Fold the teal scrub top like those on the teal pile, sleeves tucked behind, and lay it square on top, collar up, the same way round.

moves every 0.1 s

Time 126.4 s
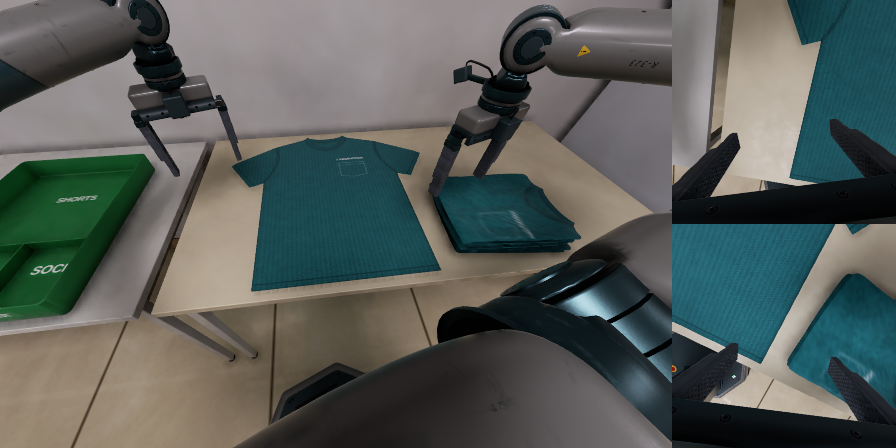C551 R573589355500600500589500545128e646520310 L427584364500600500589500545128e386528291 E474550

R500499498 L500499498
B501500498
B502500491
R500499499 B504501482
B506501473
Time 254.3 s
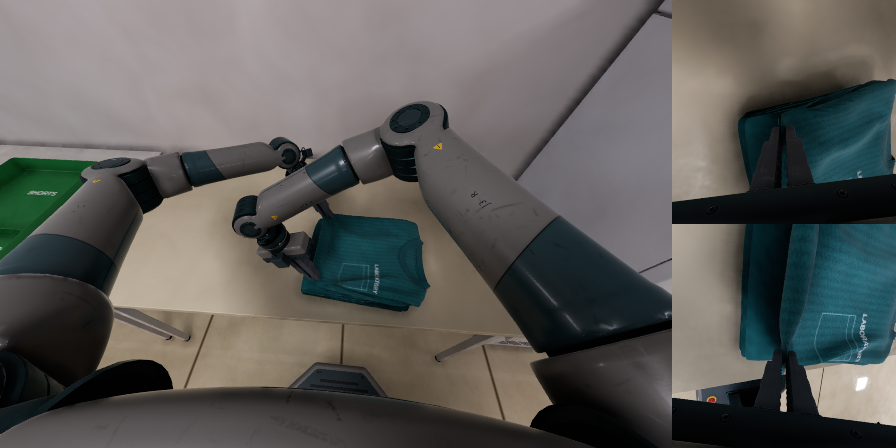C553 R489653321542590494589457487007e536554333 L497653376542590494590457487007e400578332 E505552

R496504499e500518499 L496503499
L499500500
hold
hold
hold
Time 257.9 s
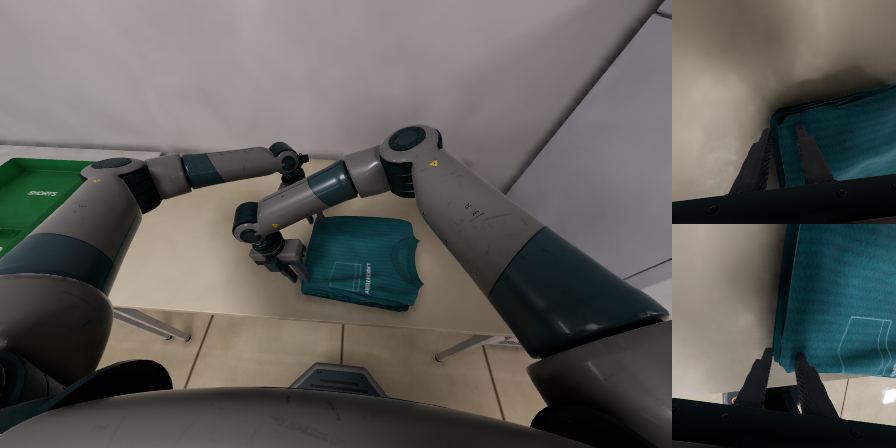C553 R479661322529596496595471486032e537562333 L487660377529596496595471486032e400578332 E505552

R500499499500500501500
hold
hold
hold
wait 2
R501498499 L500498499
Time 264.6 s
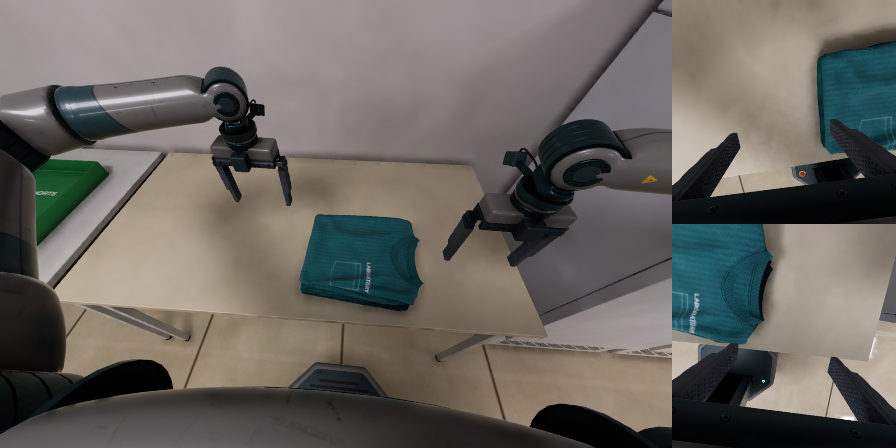C553 R582613314500600500600500490128e659535279 L455613357500600500600500490128e377546323 E505552

hold
hold
hold
hold
hold
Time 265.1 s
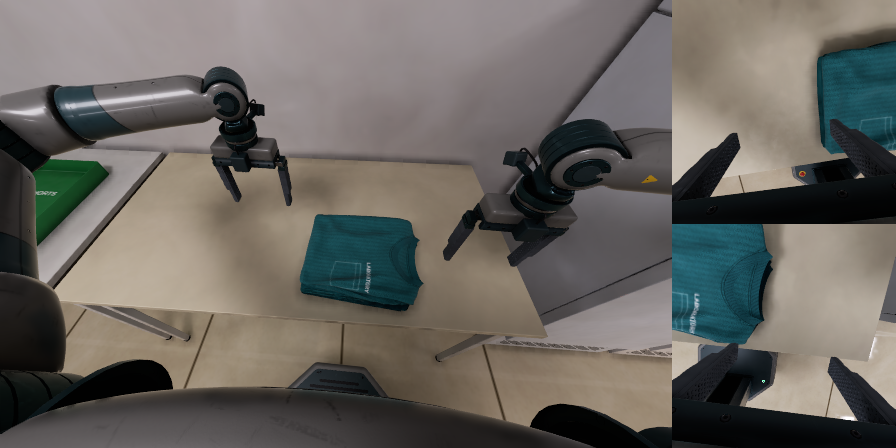C553 R582613314500600500600500490128e659535279 L455613357500600500600500490128e377546323 E505552

hold
hold
hold
hold
hold
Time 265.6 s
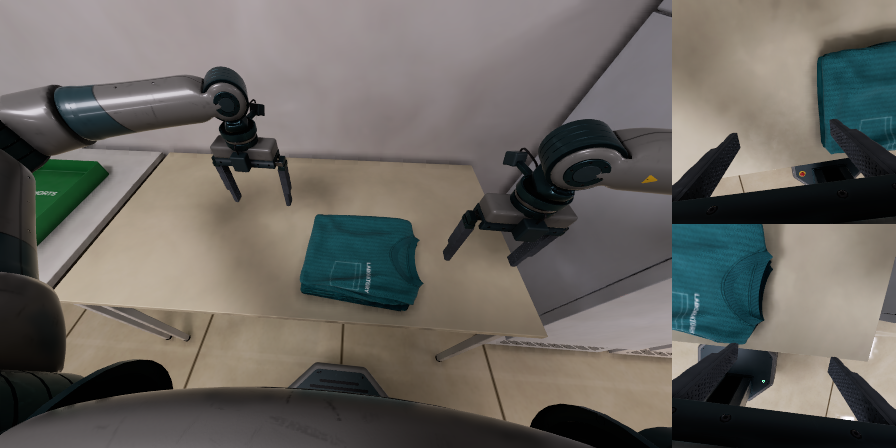C553 R582613314500600500600500490128e659535279 L455613357500600500600500490128e377546323 E505552

done
